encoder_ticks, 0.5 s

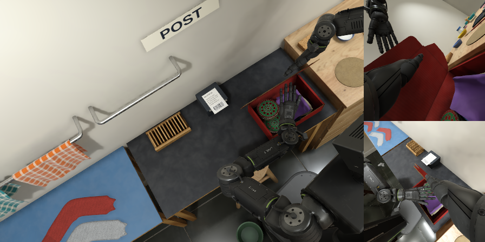R joints -32 122 22 115 141 -56 22, 386 -224 357, -65 38 -66, 76 28 -58, 25, tips 47 87 62, 23 121 81, 4 129 85, -15 122 82, -34 104 70. L joints 56 10 -109 99 -38 -51 90, 414 -183 153, 53 -42 -73, -37 66 -65, 24, tips 46 -87 62, 22 -118 85, 4 -129 85, -15 -122 82, -33 -103 72. Torso joints 820. Base. Camera 138 340 1502, 38 -10 -92, -67 -72 -19
1680,3442,2298,3351,3649,1411,2295,25,47,87,62,23,121,81,4,129,85,-15,122,82,-34,104,70,2688,2167,802,3179,1621,1472,3076,24,46,-87,62,22,-118,85,4,-129,85,-15,-122,82,-33,-103,72,820,0,0,2048

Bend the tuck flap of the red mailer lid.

1668,3444,2294,3365,3640,1437,2299,25,47,87,62,22,120,82,4,129,85,-15,121,81,-34,104,71,2689,2160,810,3145,1616,1497,3091,24,46,-87,62,22,-120,81,4,-129,85,-15,-122,82,-33,-103,72,821,0,0,2048
